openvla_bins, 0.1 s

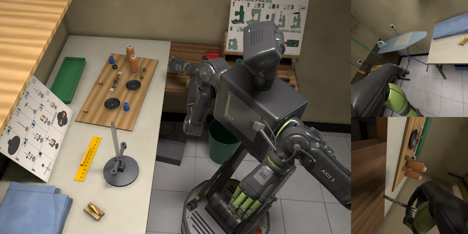R 3 -297 1867, -1 -44 90, -100 1 0, 0, tips 17 35 106, 19 54 108, 6 44 68, -10 42 60, -21 41 55. L 203 227 955, -2 65 76, 80 -45 41, 96, tips 15 12 123, 21 -106 124, 4 -106 125, -13 -107 122, -28 -104 102. Base. Camera 1311, 2 -66 -75

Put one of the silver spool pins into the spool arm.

126 127 126 128 125 125 0 128 128 128 128 128 128 128 128 128 128 128 128 128 128 128 128 128 128 128 128 128 255 128 128 128 128 128 128 128 128 128 128 128 128 128 128 128 128 128 128
